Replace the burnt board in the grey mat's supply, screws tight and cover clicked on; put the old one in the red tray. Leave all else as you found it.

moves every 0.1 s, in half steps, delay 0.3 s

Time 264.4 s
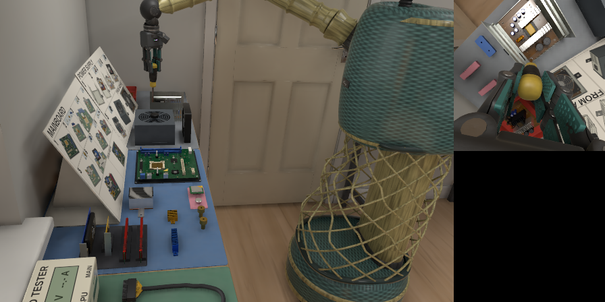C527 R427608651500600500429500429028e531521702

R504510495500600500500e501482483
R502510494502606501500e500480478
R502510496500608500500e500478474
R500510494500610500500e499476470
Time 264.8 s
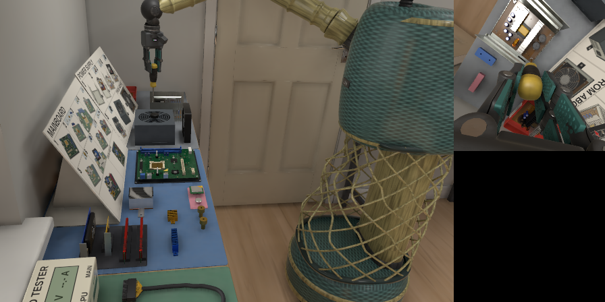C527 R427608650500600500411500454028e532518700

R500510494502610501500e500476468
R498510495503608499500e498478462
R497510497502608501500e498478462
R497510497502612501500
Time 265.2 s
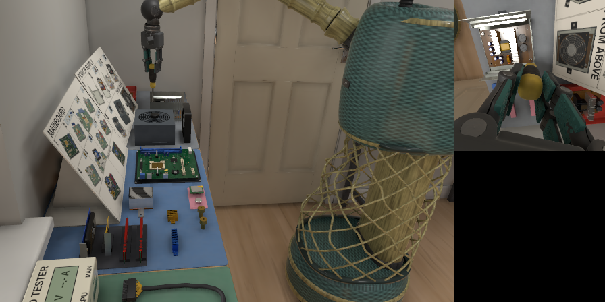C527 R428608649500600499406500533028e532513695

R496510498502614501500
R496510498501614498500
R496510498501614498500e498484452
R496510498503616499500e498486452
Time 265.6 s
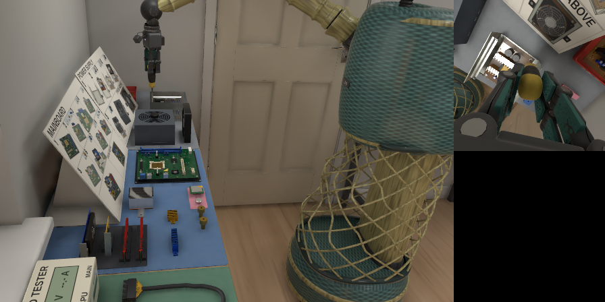C527 R427608648499600499460500592028e533508687

R496510500503614499500e499488450
R497508501500614500500e498486447
R497508501502614501500e500488448
R497508503502614501500
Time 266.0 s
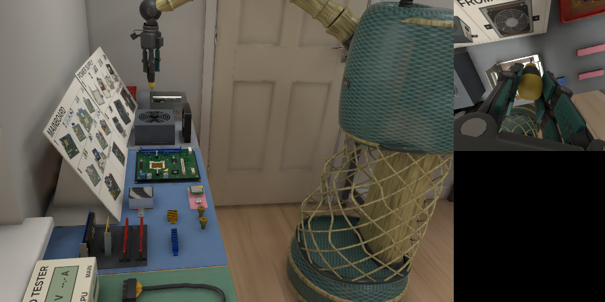C527 R426608648500600500544501590028e533503676

R497508503500614500500
R498508504500614500500
R498508504502614501500
R500508504502614501500e499498445
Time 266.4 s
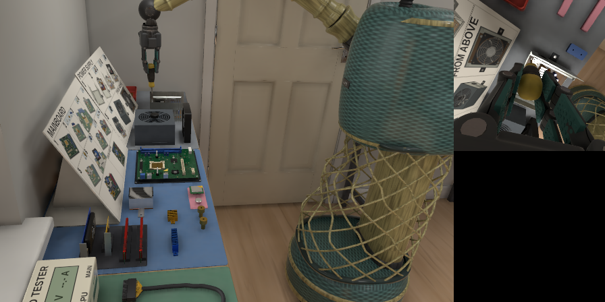C527 R425608648500600500596500527028e533500666

R498508504502588501500e500500459
R499508502502542501500e498502478
R500508500502512501500
hold
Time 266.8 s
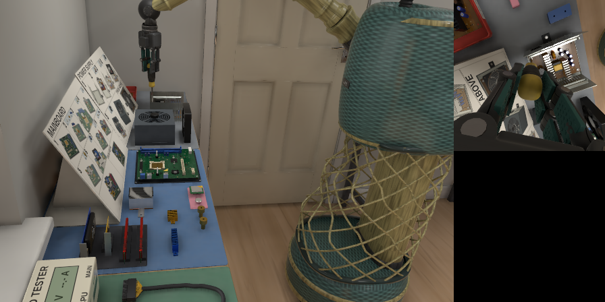C527 R425608649500600499583500444028e533499654

hold
R499496502
R499488502500492500500
R501486498502452501500
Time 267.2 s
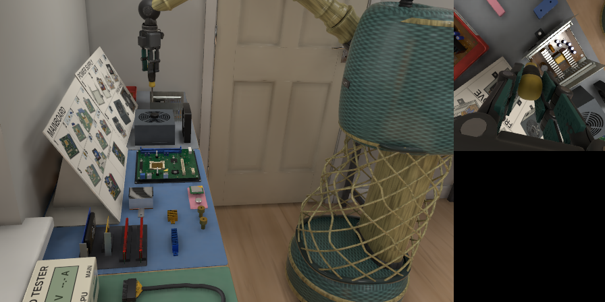C527 R425609649500600499571500430028e533499651

R502492494502410501500
R502496494500392500500e498502553
R502498496498390499500
R503498497498388499500
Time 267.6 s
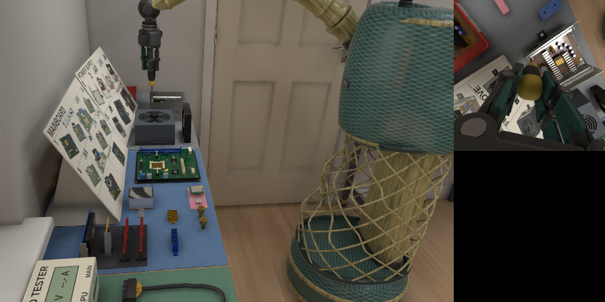C527 R425607649500600500581500442028e534498653

R504498495498388499500
R504498495499390497500e498516558
R504498500499388497500
R504498502498388499500
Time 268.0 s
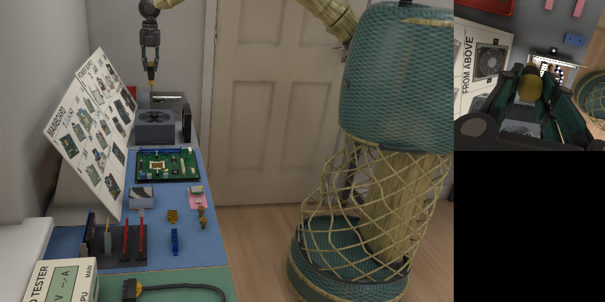C527 R425606649499600500598500522028e534499664

R504498500497388501500
R506498496499388502500e499518549
R505498498500388500500
R506498502500388500500
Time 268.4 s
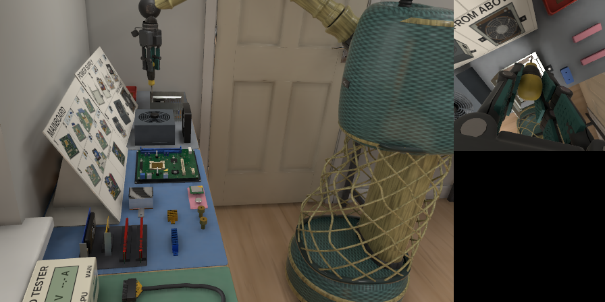C527 R426606648501600500548500588028e533502676

R503498503498390499500e499524545
R504496502498390499500
R503498503500392500500
R503500503500394500500e499528534
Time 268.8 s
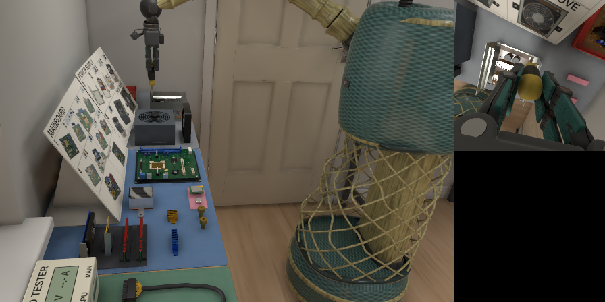C527 R427606648500600500455500589028e533507688

R501498503500392500500
R500498504498392499500
R499498502498394499500e497528529
R497498503500394500500
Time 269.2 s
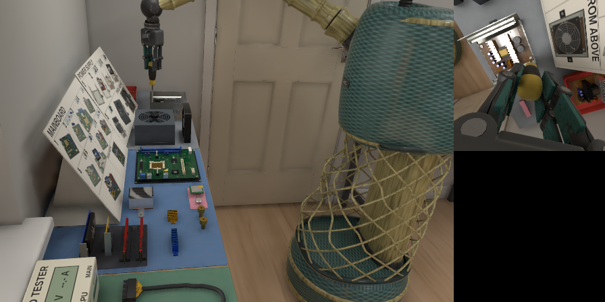C527 R427605649500600500407500538028e533511694

R497498503500396500500
R497498501498422499500
R500498500498462499500
R501498498
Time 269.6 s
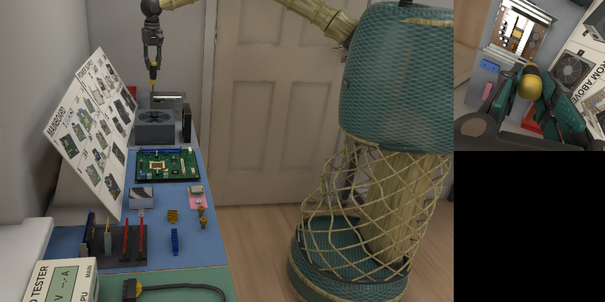C527 R427605650500600500409500459028e532517700

hold
hold
R501508498
R500516500e498512506
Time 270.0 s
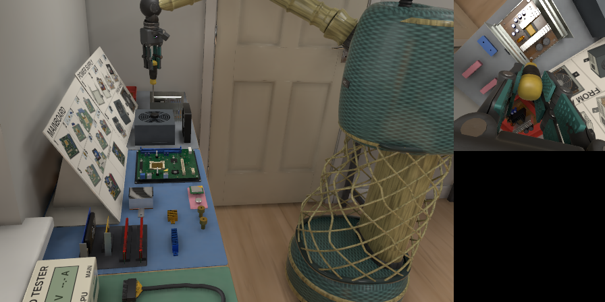C527 R427605651500600500430500429028e532519701

R500518500
R500512500
R501508498502500501500
R501508498502506501500
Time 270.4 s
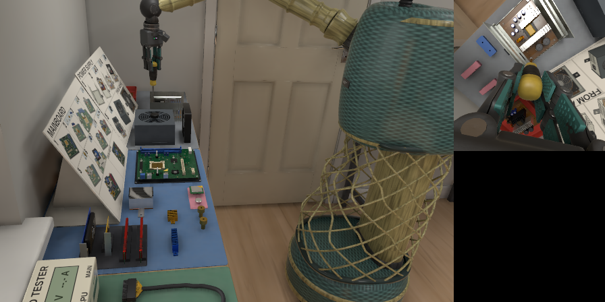C527 R427607651501600500430500429028e532521701

R503510499502542501500
R503510497500582500500
R504510495500602500500e502480484
R502510494502608501500e502480479
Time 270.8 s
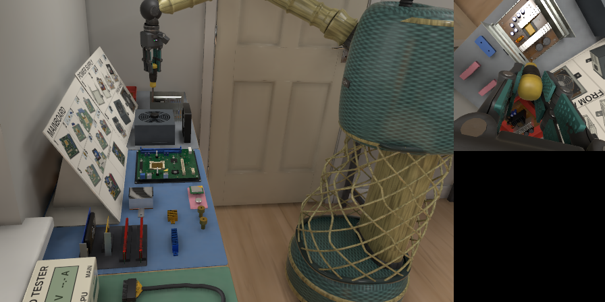C527 R427608650500600500425500433028e531520701

R502510496502608501500e502478475
R500510496500608500500e501476470
R500510496502608501500e500476468
R498510495503608499500e499478465
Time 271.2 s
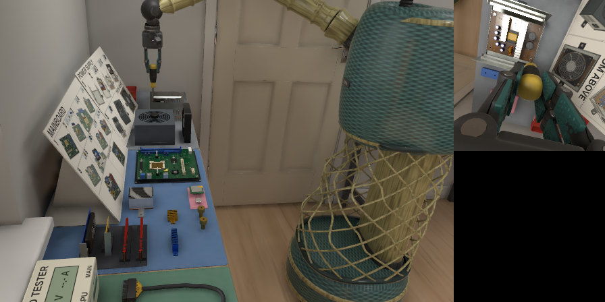C527 R427608650500600500400500493028e532516698

R498510495503610499500e499478461
R497508497502612501500e496478457
R496508498500614500500
R496508498500614500500
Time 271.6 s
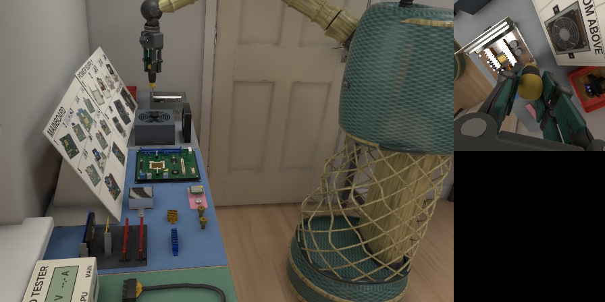C527 R427608648500600500426500567028e532511691

R494508498503614499500
R494508498503616499500e497486449
R496508500502616501500
R497508503500616500500
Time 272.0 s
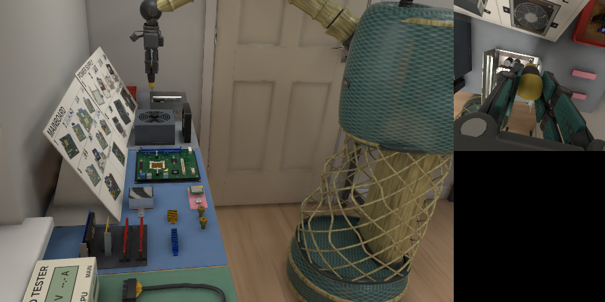C527 R426608648500600499501501600028e533505682

R497508501500600500500
R498508499502570501500
R497508501502550501500e499498480
R500500500500488500500e499502508
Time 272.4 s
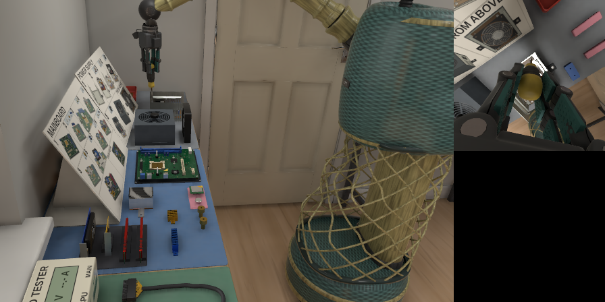C527 R425608648500600500576500565028e532502671

hold
R500500500
hold
hold
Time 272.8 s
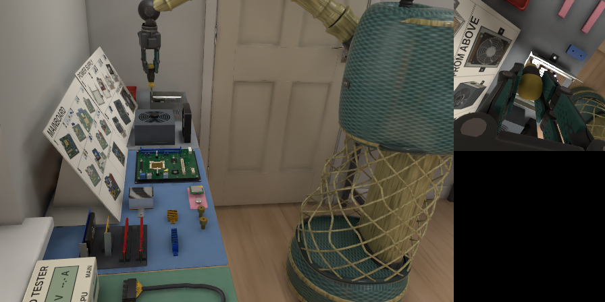C527 R425608648500600501590500544029e533501668

R500474500498506499500
R500446500497514501500
R500416500499526502500
R505402498500534500500
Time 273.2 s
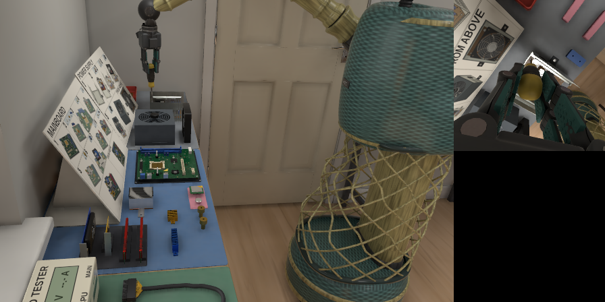C527 R425608648500600501588500548028e533501668

R516406492498536506500
R531426487496530516500
R554458485491516527500e579410524
R571490479486504535500
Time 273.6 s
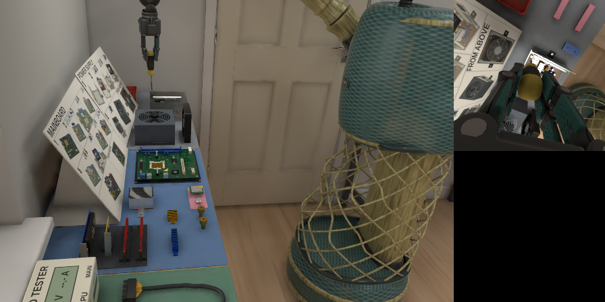C527 R425592648499600499595501532028e537494666

R581512477483500541500
R582520473483498543500
R583528465486496546500
R581536460490498546500
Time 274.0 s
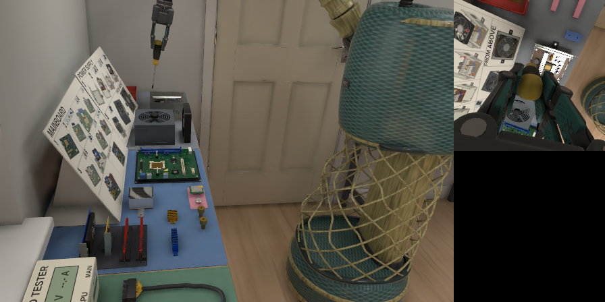C527 R436583645480598493596521518028e553475670

R576544456492500542500
R570552455494500541500
R564558455493500543500
R559562455494500541500
